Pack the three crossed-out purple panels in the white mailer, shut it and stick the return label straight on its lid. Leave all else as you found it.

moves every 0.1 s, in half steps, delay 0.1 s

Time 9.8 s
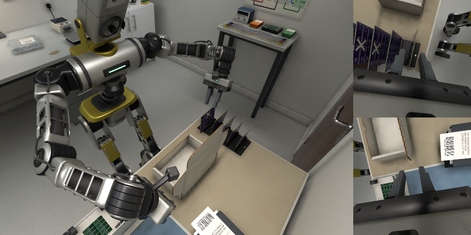C546 R497640307532588535575500433030e422617323 L542643410480591464425509565030e543623494

hold
hold
L496516495
L493530490500502500500
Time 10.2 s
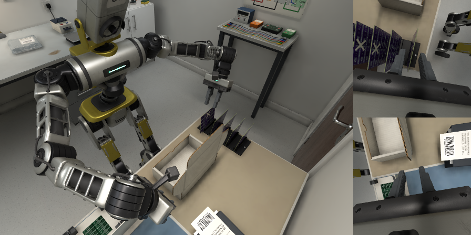C546 R497640307532588535575500433030e422617323 L542643410480591464425509565030e543623494

L490542487
L490544487500502500500
L492538489
L493528490
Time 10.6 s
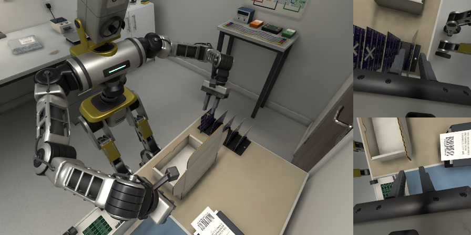C546 R497640307532588535574500433030e422617323 L540652407479591464425509566030e542626494

L495514494
hold
hold
L501500502500500500470
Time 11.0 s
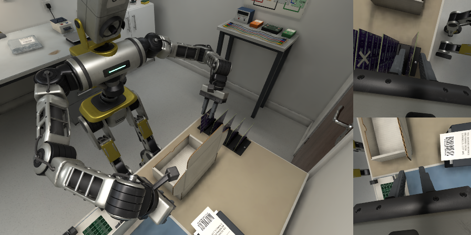C546 R497640307532588535575500433030e422617323 L539655406479591464426509566030e542628494

hold
L502500499
hold
L500498500
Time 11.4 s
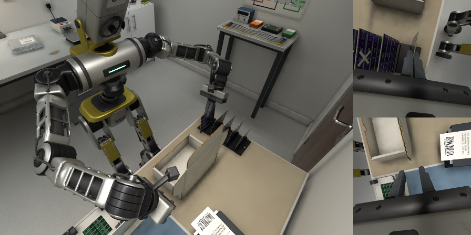C546 R497640307532588535575500433030e422617323 L539655406479591464426509566001e542628494

L498480501
L497458502
L495440504499500498500
L492430506496500495500
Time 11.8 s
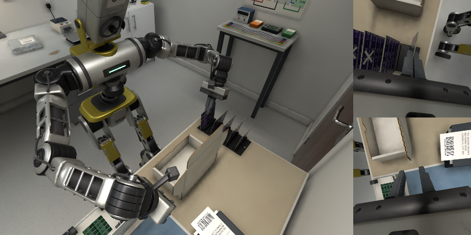C546 R497640307532588535575500433030e422617323 L539649406479591464426509566001e542626493

L487416510493500490500
L484406509490498490500
L481424492492488496500
L477454470494476505500
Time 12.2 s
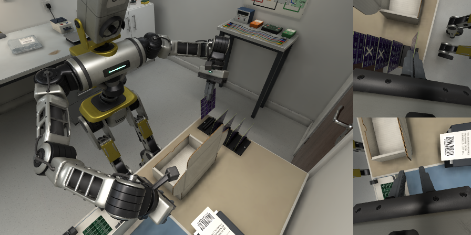C546 R497640307532588535575500433030e422617323 L536631408485590459425517564001e544621492

L476484453496470511500
L476500445498466514500
L478506444498464514500
L479508446499464516500
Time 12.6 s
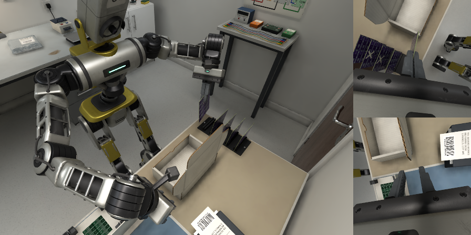C546 R497640307532588535575500433030e422617323 L531628398489588454411512545001e546621483

L479508446499466516500
L479508446498466514500
L478508444498464514500
L479508446499464516500
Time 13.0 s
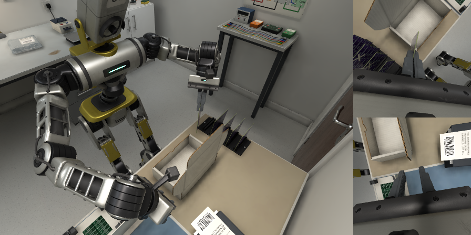C546 R497640307532588535575500433030e422617323 L526630386492587451402502520001e547623471

L479510446499464516500
L479510446498464514500
L479508446497466515500
L479506446498466517500
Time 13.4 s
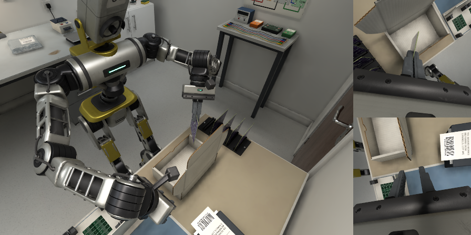C546 R497640307532588535575500433030e422617323 L521632374496586448401491493001e546624460

L480508447499464516500
L480508447498464514500
L479508446498466514500
L479508446499466516500
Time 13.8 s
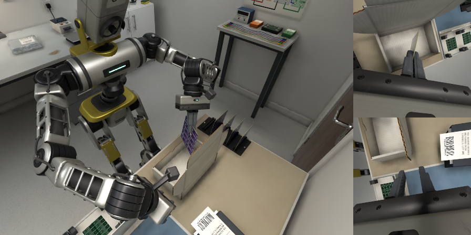C546 R497640307532588535574500433030e422617323 L517634362500585447408479468001e543626448

L479508446499464516500
L480508447498464514500
L478508449498466514500
L478508449498466514500
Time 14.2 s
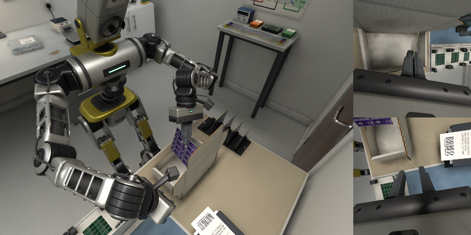C546 R497640307532588535575500433030e422617323 L513636350504585447422470445001e538626436

L483508455500470513500
L486506465498476511500
L493502480499486506500
hold
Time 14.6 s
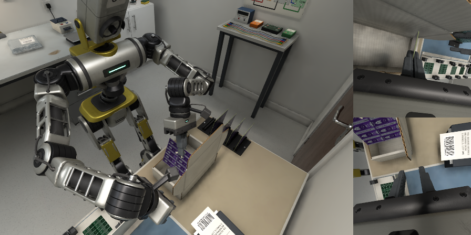C546 R497640307532588535575500433030e422617323 L509637342507585448438463431001e532626427

hold
hold
L498516497
L495536494
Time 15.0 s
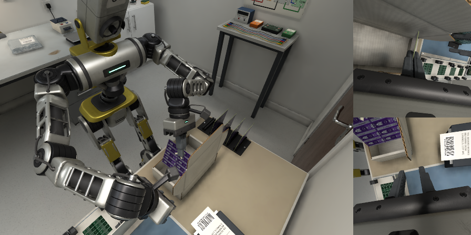C546 R497640307532588535575500433030e422617323 L509637341508585448439463430001e532626426

L494554489
L493564488
L493560490
L494548492
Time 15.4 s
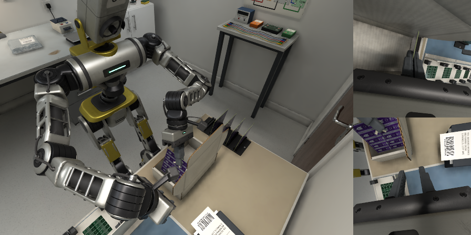C546 R497640307532588535575500433030e422617323 L508649339508585448438463430001e530631427

L496538495
L498528497500500500540
L499516498500500500540
L500506500500500500540
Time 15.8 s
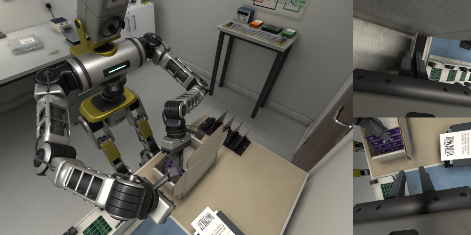C546 R497640307532588535575500433030e422617323 L507657338508585448438463430024e529635428

L500500500500500500540
L500500500500500500532
hold
L500502500
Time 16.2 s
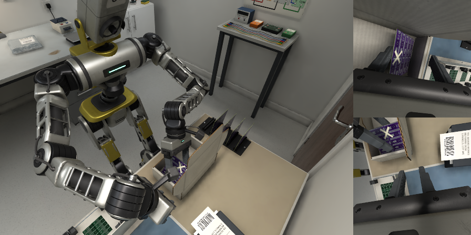C546 R497640307532588535575500433030e422617323 L507657338508585448438463430080e529636429

L505514506
L510528513
L514536515
L514536515
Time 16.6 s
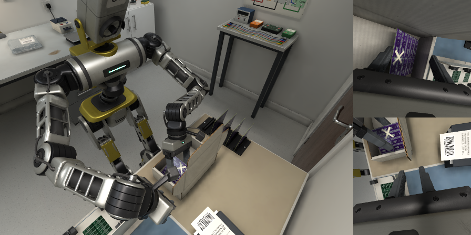C546 R497640307532588535575500433030e422617323 L508661340508585448438463430080e530637431

L512536513
L512532513
L511524514
L511516514
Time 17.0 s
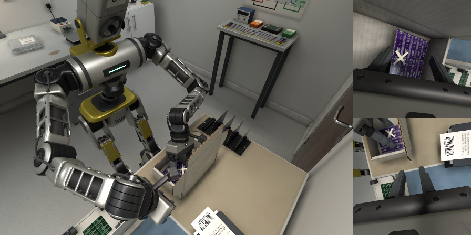C546 R497640307532588535575500433030e422617323 L511668343508585448438463430080e531641436

L506508508
L504504502
hold
L500500500
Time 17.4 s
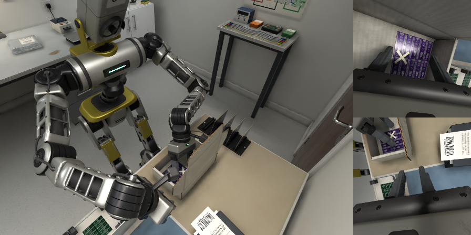C546 R497640307532588535574500433030e422617323 L512670344508585448438463430080e531642438

L500496503500500500486
L498480511
L498460524500500500472
L503442540499506498500
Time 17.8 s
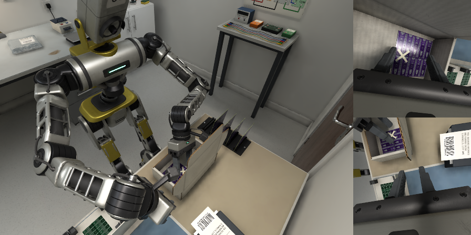C546 R497640307532588535575500433030e422617323 L512667346508585448438463430052e532642439

L514432555499512498500
L533440560501522494500
L552456558502532493496
L561468557502536493500
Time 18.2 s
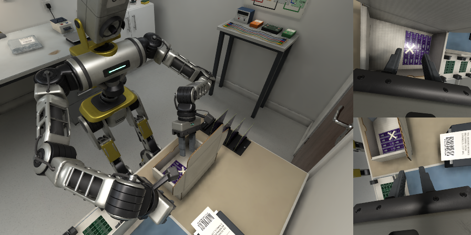C546 R497640307532588535575500433030e422617323 L517654357504585447429465439040e538637446

L562472556500536493500
L560472555500536493500
L560472555502536493497
L561474554501536492500
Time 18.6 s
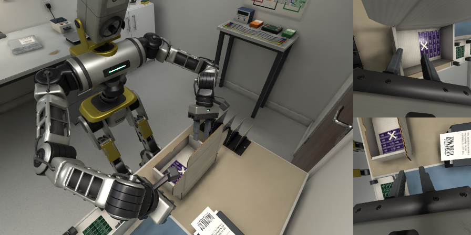C546 R497640307532588535575500433030e422617323 L530648369494585447414469460037e544631462

L560476552500538493500
L554478547500538493500
L550480542501536492497
L545484539501536492500
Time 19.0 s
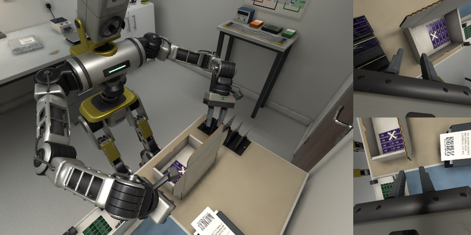C546 R497640307532588535575500433030e422617323 L542643380484585451405474485034e546626472

L541486534501536492500
L537490529501536492500
L534492525501536492500
L530494523501538492500
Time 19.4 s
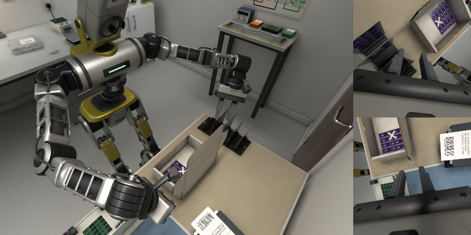C546 R497640307532588535574500433030e422617323 L551640388477587456403480511035e547623475

L527494519501538492497
L526496518501536492500
L525498516501536492500
L525498516501536492500
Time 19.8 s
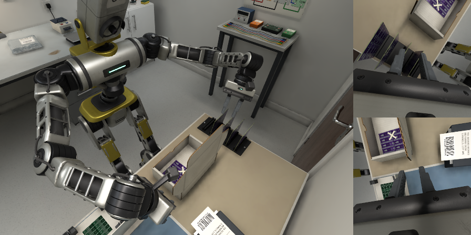C546 R497640307532588535574500433030e422617323 L557639392471589464409485538032e548621472

L525498516501536492500
L527502515500536493500e503480488
L524508515500534493500e505472494
L514522509501522494500e502490499
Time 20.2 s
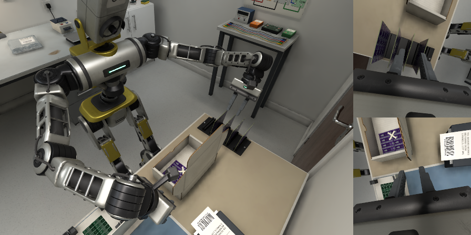C546 R497640307532588535574500433030e422617323 L563639395467590472421490561032e548617469

L508532504
L503524500500502500500
hold
hold
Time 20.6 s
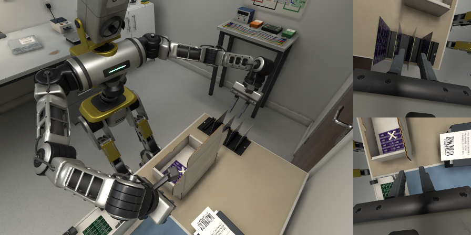C546 R497640307532588535575500433030e422617323 L564644396467591475426491566032e548617469

hold
hold
L495516496
L488530491
L484542489
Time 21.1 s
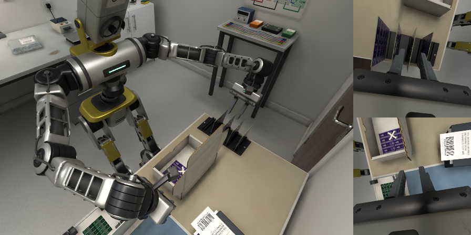C546 R497640307532588535574500433030e422617323 L563646396467591475426491566032e548618469

L483544488
L487538490
L491528492
L495514496
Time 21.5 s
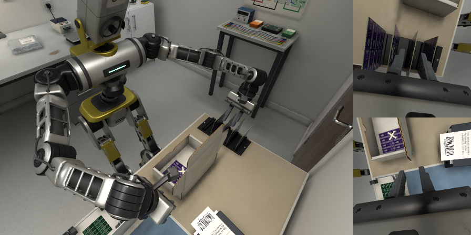C546 R497640307532588535575500433030e422617323 L560654393467591475426491566032e547622470

hold
L500500500
L500500500500500500468
hold
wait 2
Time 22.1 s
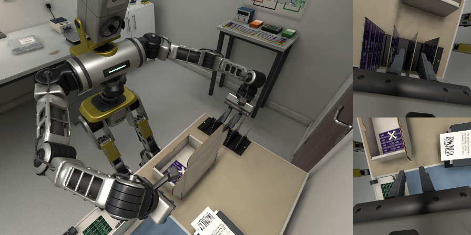C546 R497640307532588535575500433030e422617323 L560655393467591475426491566032e547622470

hold
hold
L500496500
L502480499
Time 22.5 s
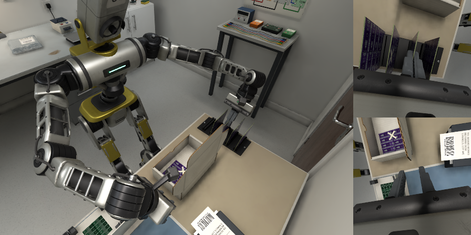C546 R497640307532588535575500433030e422617323 L560655393467591475426491566001e547622470

L503460498
L500446500496500495500
L497436502492500489500
L492422509485500484500
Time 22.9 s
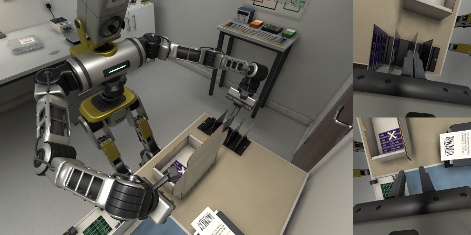C546 R497640307532588535575500433030e422617323 L560646393469591473426494567001e548620469

L486410511481498479500
L483416508481490482500
L484434502484482489500
L488464497491476502500
